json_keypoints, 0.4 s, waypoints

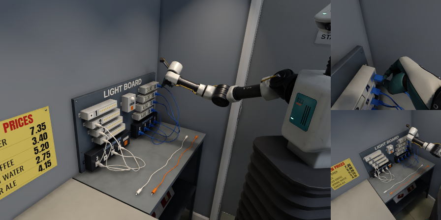R 420 -798 306, 48 -34 -81, -58 -82 0, 0, tips 14 42 123, 16 57 125, 7 45 63, -10 42 56, -22 42 51. Base. Camera 631 580 701, -16 -91 -38, -99 15 6
{"arm": {"points": [362.4, -756.9, 403.3, 425.4, -789.6, 306.0, 413.8, -805.9, 306.1], "thumb": [14.3, 41.9, 122.5], "index": [15.9, 56.6, 125.4], "middle": [6.5, 45.3, 62.7], "ring": [-10.1, 42.2, 56.2], "little": [-21.9, 41.8, 51.0]}, "base": [0.0, 0.0, 0.000]}

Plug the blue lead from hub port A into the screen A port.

{"arm": {"points": [375.7, -757.3, 403.2, 439.2, -789.7, 306.1, 427.4, -806.4, 306.2], "thumb": [19.0, 68.2, 108.0], "index": [22.1, 24.8, 108.0], "middle": [6.5, 45.3, 62.5], "ring": [-9.7, 40.9, 57.3], "little": [-21.2, 41.1, 50.8]}, "base": [-0.4, 0.2, -0.001]}
